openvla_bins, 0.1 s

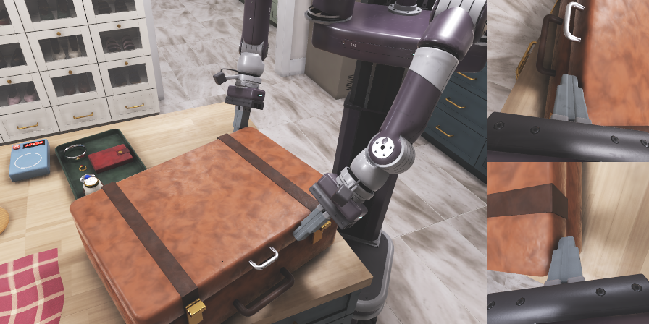R -12 -73 1025, -17 98 13, -72 -22 66, 0. L 113 137 750, -63 68 36, -56 -73 40, 0. Camera 1595, 0 -78 -62

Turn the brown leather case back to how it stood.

133 129 126 128 132 131 0 125 130 125 128 128 129 0
